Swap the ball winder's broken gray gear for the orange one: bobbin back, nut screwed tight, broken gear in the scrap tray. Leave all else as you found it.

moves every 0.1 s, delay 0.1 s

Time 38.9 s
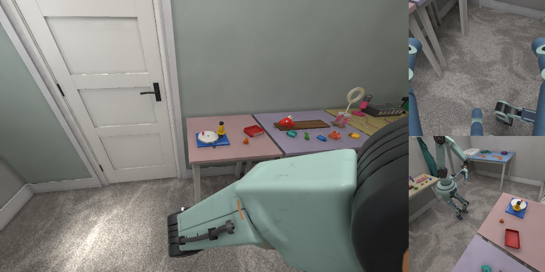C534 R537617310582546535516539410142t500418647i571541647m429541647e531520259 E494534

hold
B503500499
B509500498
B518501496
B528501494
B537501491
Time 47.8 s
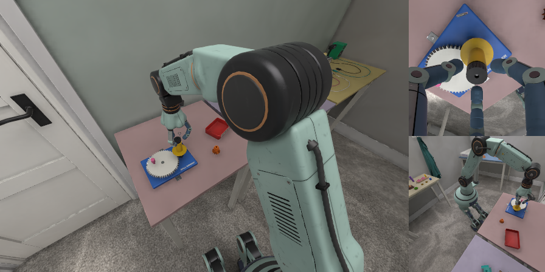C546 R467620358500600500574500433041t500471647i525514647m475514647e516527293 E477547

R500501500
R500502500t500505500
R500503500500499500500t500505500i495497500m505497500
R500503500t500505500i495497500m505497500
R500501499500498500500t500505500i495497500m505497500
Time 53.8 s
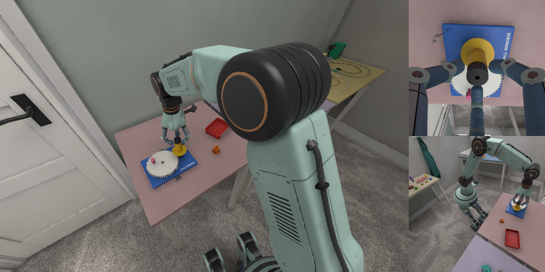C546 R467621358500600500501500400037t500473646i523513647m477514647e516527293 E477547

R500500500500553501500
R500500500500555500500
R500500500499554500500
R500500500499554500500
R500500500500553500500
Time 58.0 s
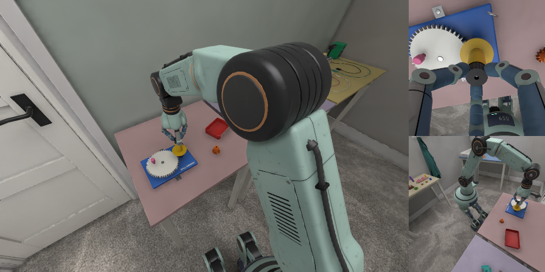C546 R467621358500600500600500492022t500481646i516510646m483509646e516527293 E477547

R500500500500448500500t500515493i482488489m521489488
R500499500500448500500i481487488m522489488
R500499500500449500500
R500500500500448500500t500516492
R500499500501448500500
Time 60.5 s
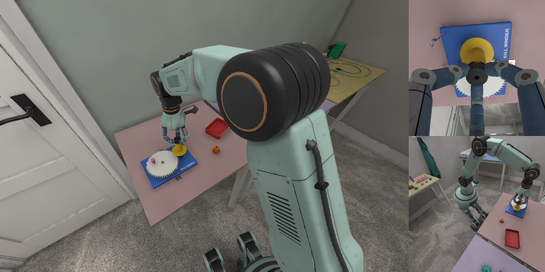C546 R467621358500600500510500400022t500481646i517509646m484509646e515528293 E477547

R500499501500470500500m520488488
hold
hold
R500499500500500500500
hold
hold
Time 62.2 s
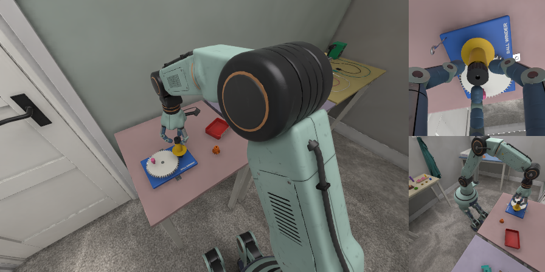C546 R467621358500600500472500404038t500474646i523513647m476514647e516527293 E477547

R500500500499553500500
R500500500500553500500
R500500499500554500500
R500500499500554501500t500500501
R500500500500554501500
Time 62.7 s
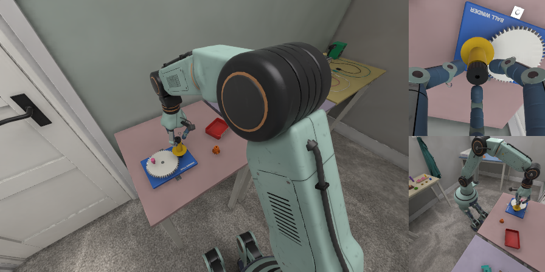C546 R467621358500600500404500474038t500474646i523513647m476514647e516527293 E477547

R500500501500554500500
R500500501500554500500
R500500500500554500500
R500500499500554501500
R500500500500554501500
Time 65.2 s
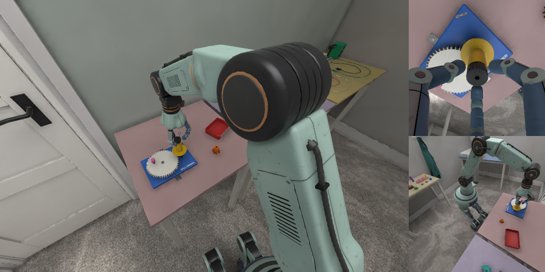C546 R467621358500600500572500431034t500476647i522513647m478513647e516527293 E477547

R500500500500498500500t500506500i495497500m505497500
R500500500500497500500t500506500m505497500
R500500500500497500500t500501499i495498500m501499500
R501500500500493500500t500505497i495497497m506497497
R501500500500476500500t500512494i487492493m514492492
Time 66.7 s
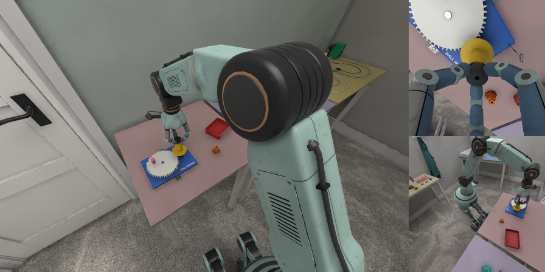C546 R467621358500600500546500589022t500482647i516509646m483510646e516527293 E477547

R501499501500449500500
R501499501501448500500
R500499501501449499500
R500498501501449499500
R500498501500448500500
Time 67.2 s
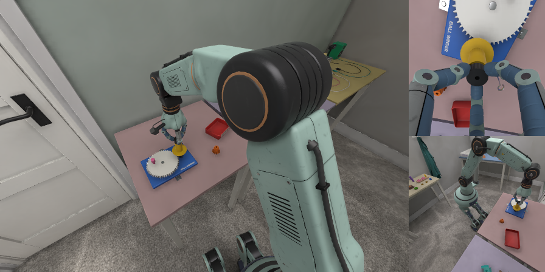C546 R467621358500600500452500588022t500482647i517509646m483510646e516527293 E477547

R500498501500448500500
R500498501501449500500
R500498501501449500500
R499498501500449500500
R499498501500447500500
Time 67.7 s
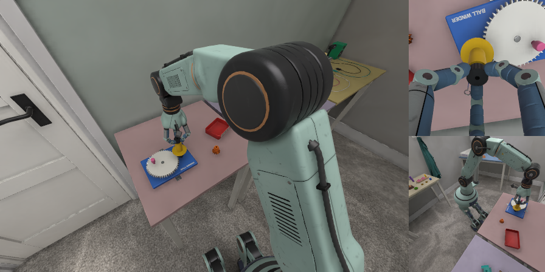C546 R468621358500600500400500499022t500482647i517509646m483510646e516527293 E477547

R499498501501448500500
R499497501501449500500
R499497500500448500500
R499497500500448500500
R499497500501449500500
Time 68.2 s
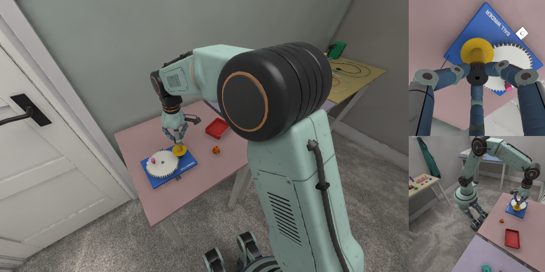C546 R468620358500600500437500422022t500482647i517509646m483510646e516527293 E477547

R499497500501448500500
R500497500500448500500
R500497500500449500500
R500497499500452500500
R500498499500470500500
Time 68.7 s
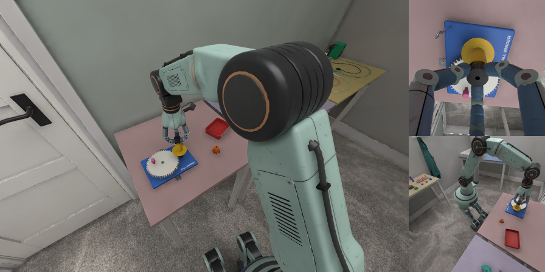C546 R467620358500600500528500404022t500482647i517509646m483510646e516527292 E477547

R500500500500489500500m521487488
Rt500516492i483489490m518489490
Rt500513494i486491493m515490493
hold
Ri486491492
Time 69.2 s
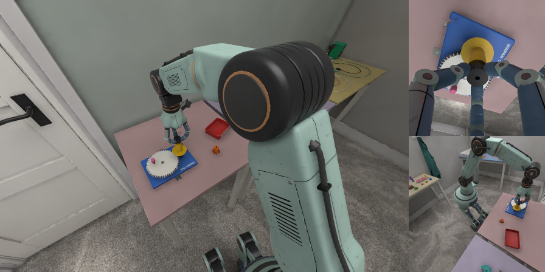C546 R467619358500600500545500411022t500482647i517510646m482510647e516527292 E477547

R500499500500501500500i486490492m516491492
R500497500500504500500
R500490500500507500500
R500481500500510500500
R503479501500513500500
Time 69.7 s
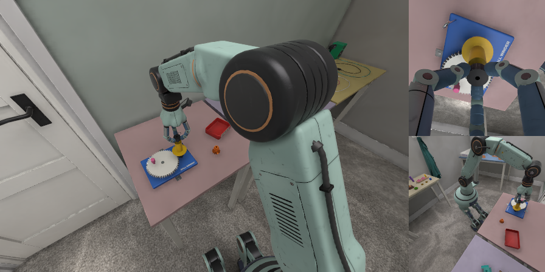C546 R467616358500600500538500408022t500482647i517510646m483510647e516527292 E477547

R507485505500515500500
R513497509500517500500
R519512513500518500500
R523522515500517500500
R524526516500517500500
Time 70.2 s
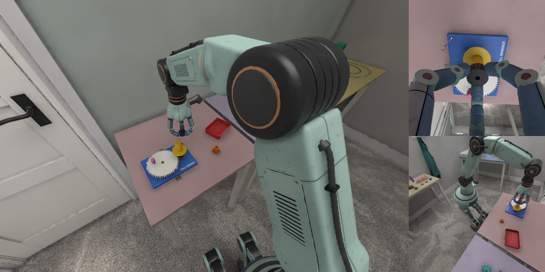C546 R474615363500600500509500400022t500482647i517510646m483510647e519526292 E477547

R524526516500517500500
R524526515500517500500
R523530514501516499500m515490491
R520537513501514499500
R513541509500510500500t500514493i485490491m516489490
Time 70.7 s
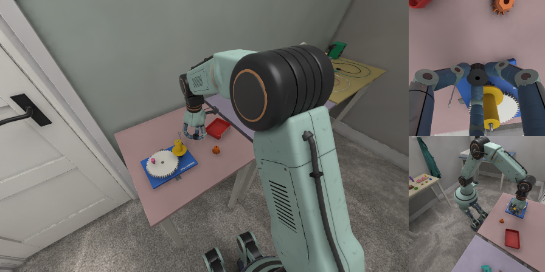C546 R487631371501600501477501403022t500482647i517510646m483510647e520530299 E477547

R506540504500505500500m516490491
R501533500t500516493i483489490m518488490
R500524499t500514493i485490491m516490491
R500515500t500513494i486490492m515491492
R500511500
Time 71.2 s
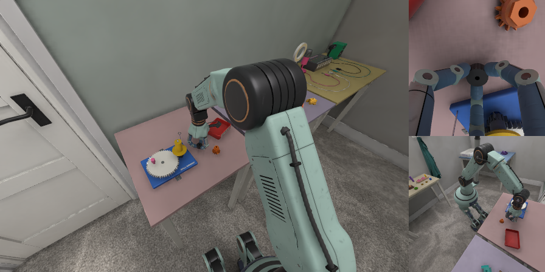C546 R490648372501600500471500404022t500482647i517509646m482510646e519537306 E477547

R500508500
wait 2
Rt500511495i489492494m512492494
Rt500504498i496497498m504497498
Rt500499500i501500500m499501500
Rt500497500i503502500m497502500
Rt500495500i504502500m496502500
Rt500489500i508505500m492505500
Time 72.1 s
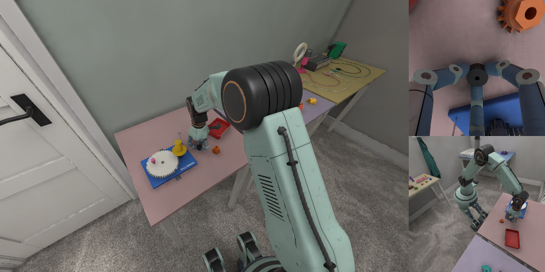C546 R489651373501600501471501404026t500480647i518510646m481511647e518538308 E477547

Rt500492500i506504500m495503500
Ri504502500
hold
hold
R500499500
R500492500
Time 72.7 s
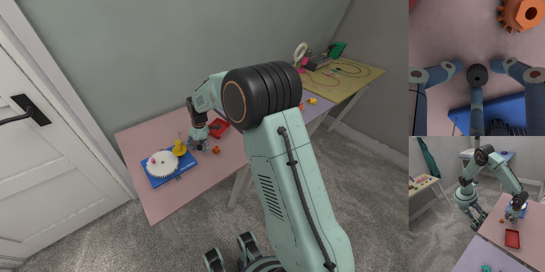C546 R490651372501600500471501404042t500471647i525514646m475514647e518538307 E477547

R500484500
R500473500
R499464500
R496460498t500501500
R491460494500499500500
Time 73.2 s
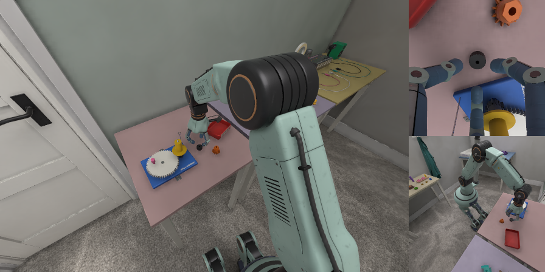C546 R489637372500600501471501404042t500471647i525514646m475514647e520534303 E477547

R482462488500498500500
R474464483500497500500
R469467480499496500500
R467472479499496500500
R469487480499497501500
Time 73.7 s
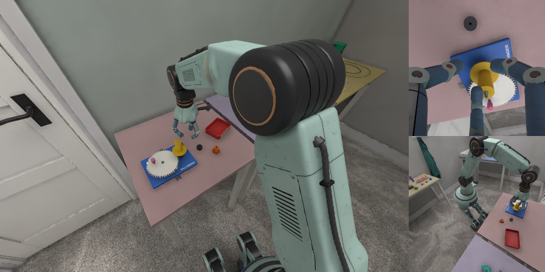C546 R477618364501600501476501403041t500472647i525514646m475514647e519527294 E477547

R473504482499497501500
R484522490
R495533497
R500529500
R500519500
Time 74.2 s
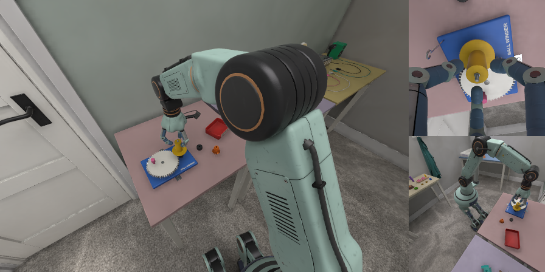C546 R467627358500600500479500402041t500472647i525514646m475514647e515529294 E477547

R500509500
hold
hold
Rt500506500i496498500m504498500
hold
Rt500506500m504498500
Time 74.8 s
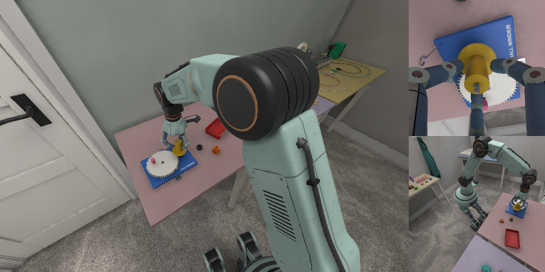C546 R467629358500600500479500402040t500473647i525514646m475514647e514529295 E477547

Rt500506500i496498500m504497500
Rt500506500i496498500m504497500
Rt500506499i496498500m504497500
Rt500500499i496498500m502499500
Rt500506498i495497498m506497498
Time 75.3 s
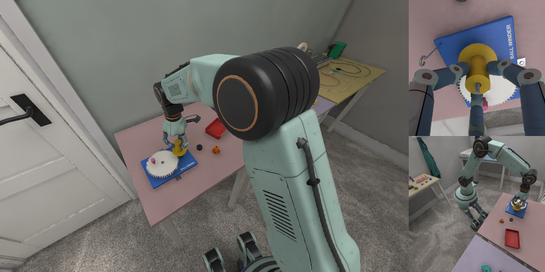C546 R467629358500600500479500402027t500480647i519511647m481511647e514529295 E477547

Rt500513494i487493493m514492493
Rt500519491i481489488m521488488
R500499500t500519490i480488488m522488487
R500492500
R500482500t500518491m521488488
R500472499
R500465499
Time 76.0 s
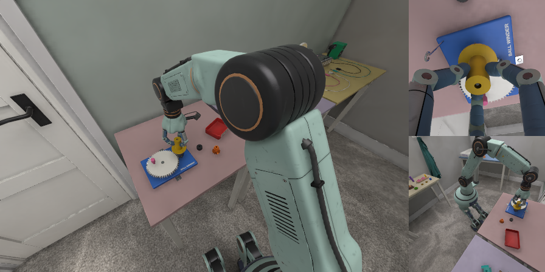C546 R468624358500600500479500402023t500482646i518510646m482511646e515528294 E477547

R500462500
R500462499
R504467493
R509476486
R516498476
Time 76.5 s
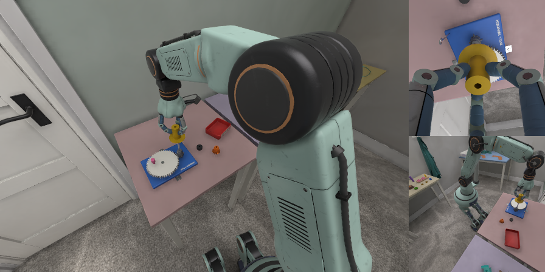C546 R469604355500600500479500402023t500482646i518510646m482511646e520522286 E477547

R520522469
R522533465
R523535465
R522535466
R520536469m521487487
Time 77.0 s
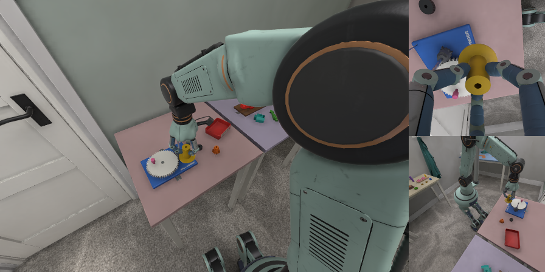C546 R480618339500600500479500402023t500482646i518510646m482511646e527516278 E477547

R514540479
R507541490
R502533497
R500522499
R500515499501500500500
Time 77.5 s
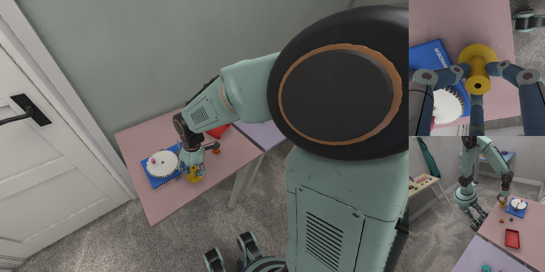C546 R485638331500600500479500402023t500482646i518510646m482510646e526517279 E477547

R500510500
R500505500
hold
R500500500
hold
Rt500513494i485490492m516490491
Rt500505499i495497498m506496498
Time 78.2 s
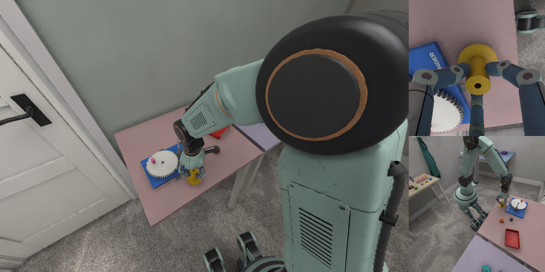C546 R485641331500600501479501402023t500482646i518510646m482510646e524518281 E477547

Rt500499500i501501500m499500500
Rt500497500i503502500m497502500
Rt500495500i504502500m496502500
Rt500490499i507504500m493504500
Rt500492499i505503500m495503500
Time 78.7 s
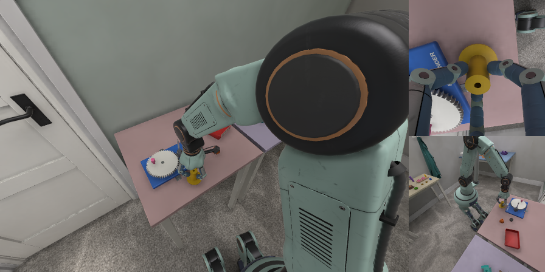C546 R485641331500600501479501402032t500477647i521512646m479512647e524518281 E477547

Rt500495500i503501501m497502500
R500499500t500499500
R500492500
R500484500
R499472501
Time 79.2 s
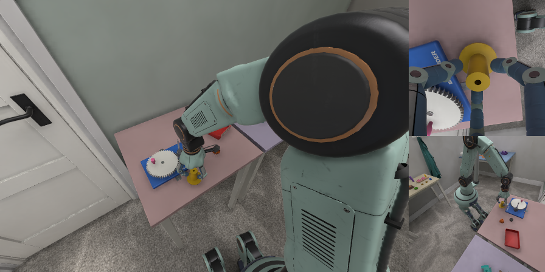C546 R485639331500600501479501402042t500471646i525514647m475515647e525518280 E477547

R497464504500502500500
R491463514499507500500
R485467524499512500500
R480473531500516500500
R478479534500518500500
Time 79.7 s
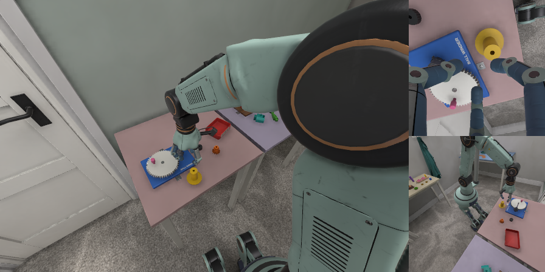C546 R479620340500600500463500407042t500471646i525514647m475515647e526517279 E477547

R478480535500518500500
R478484534500517500500
R481500530500515500500
R484518525500513500500
R491536514
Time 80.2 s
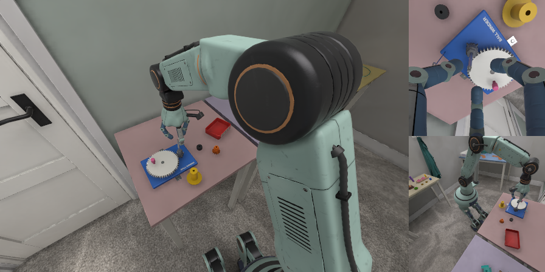C546 R469615356501600500439500421042t500471646i525514647m475515647e519524289 E477547

R497547504501502501500
R500547500
R501541500
R501531499500500500500
R500519499
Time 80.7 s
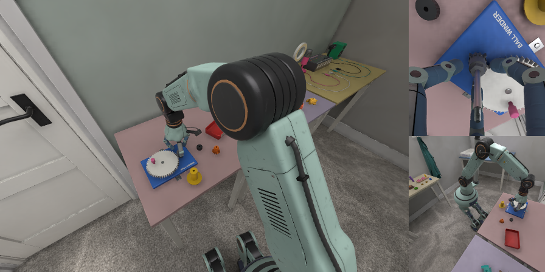C546 R468638358500600500435500424042t500471646i525514647m475515647e513532297 E477547

R500509499
R500503500
hold
hold
Rt500504500i494497499m504497500
hold
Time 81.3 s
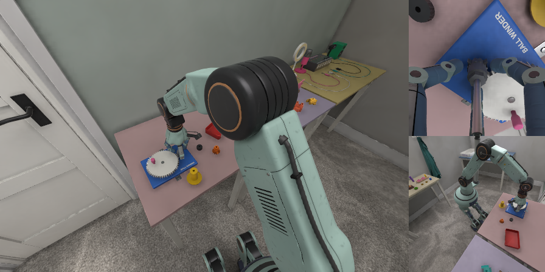C546 R467642358500600500435500424040t500472646i524514647m475514647e511534299 E477547

Rt500504500m504497500
Rt500504500i495498500m505498500
Rt500504500i496498500m505498500
Rt500504500i496498500m505498500
Rt500504500i496497500m504497500
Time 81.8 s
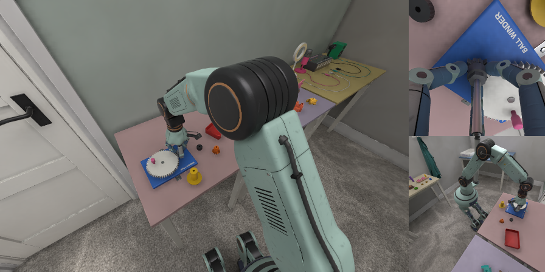C546 R467642358500600500435500424027t500478646i518510647m482511647e511534299 E477547

Rt500504500i500499500m504497500
Rt500504500m500499500
Rt500502499i495497498m505497498
R500500500t500507496i488494494m511494494
Rt500510494i483491491m516491491
R500499500
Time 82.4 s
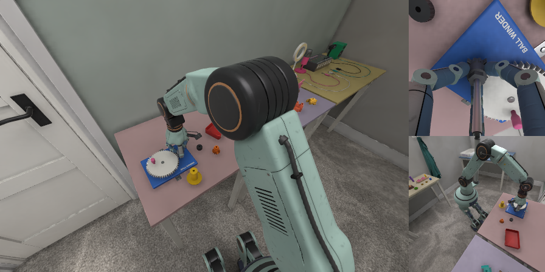C546 R467642358500600500435500424022t500481646i517509647m483510647e511534299 E477547

R500491500t500510496i485492492
R500482500
R500472500t500510496i484492492m515492492
R500465500m516492492
R500463500t500511495i484491491m516491491
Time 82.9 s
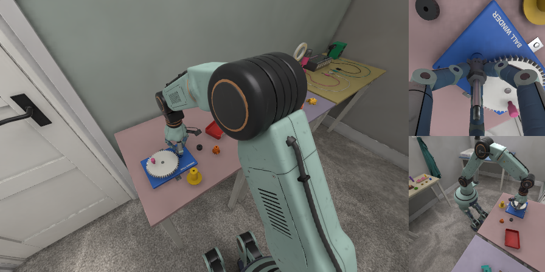C546 R467632358500600500435500424020t500481646i516509646m484509646e514530295 E477547

R500463500
R500461501i483491491
R502462502
R508467508
R517476516500499500500
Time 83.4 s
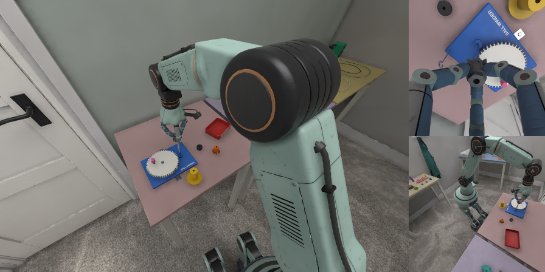C546 R468613358500600500435500424020t500481646i516509646m484509646e517526291 E477547

R527492526
R535509533500498500500
R538518536
R538519536500498499500
R538519536
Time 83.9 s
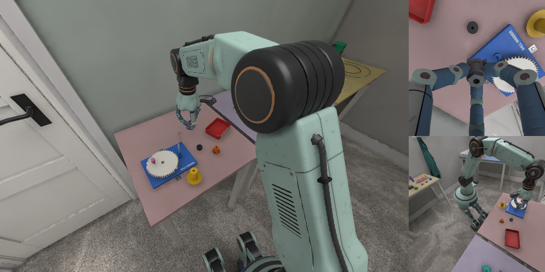C546 R483611373499600500437499422020t500481646i516509646m484509646e521528297 E477547

R538518536500499500500
R537518535501498500500
R538518536
R536517534501499499500
R533516531500498499500m517492491
